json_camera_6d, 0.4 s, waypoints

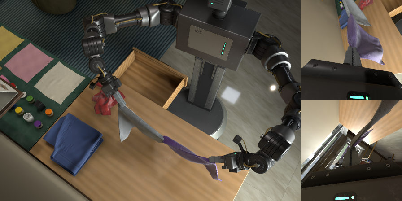R -128 14 1306, 49 81 32, 8 -41 91, 3. L 254 240 1180, -69 11 71, 71 -4 70, 3. Base. Camera 2482, -3 -45 -89
{"right": {"position": [-0.128, 0.014, 1.306], "rotation": [-0.866, 0.425, 0.265, 0.077, -0.410, 0.909], "gripper": 0.003}, "left": {"position": [0.254, 0.240, 1.180], "rotation": [-0.111, -0.992, 0.052, 0.714, -0.044, 0.698], "gripper": 0.003}, "base": [0.000, 0.000, 0.000]}

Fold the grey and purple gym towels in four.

{"right": {"position": [-0.125, 0.011, 1.305], "rotation": [-0.869, 0.418, 0.263, 0.082, -0.404, 0.911], "gripper": 0.000}, "left": {"position": [0.257, 0.236, 1.179], "rotation": [-0.110, -0.992, 0.056, 0.713, -0.039, 0.700], "gripper": 0.000}, "base": [0.011, -0.001, -0.113]}
